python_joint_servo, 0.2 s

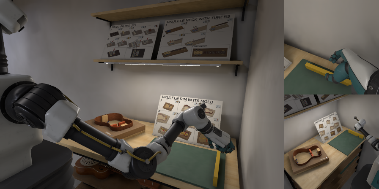R joints 32 39 73 2 -77 85, 540 -618 1008, 42 1 -91, 1 -100 0, 44, tips 15 17 124, 24 76 126, 6 76 125, -10 40 66, -22 39 59. Torso joints 394. Base. Camera -253 -627 1414, 87 45 -21, 46 -89 0
arm.servo_j([0.560, 0.679, 1.273, 0.035, -1.352, 1.486])
arm.gripper.move(0.044)
arm.move_thumb(0.015, 0.017, 0.124)
arm.move_index(0.024, 0.076, 0.126)
arm.move_middle(0.006, 0.076, 0.125)
arm.move_ring(-0.010, 0.040, 0.066)
arm.move_little(-0.022, 0.039, 0.059)
torso.move(0.394)
base.move(0.000, 0.000, 0.000)

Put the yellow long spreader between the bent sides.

arm.servo_j([0.562, 0.682, 1.263, 0.039, -1.345, 1.485])
arm.move_little(-0.021, 0.039, 0.060)
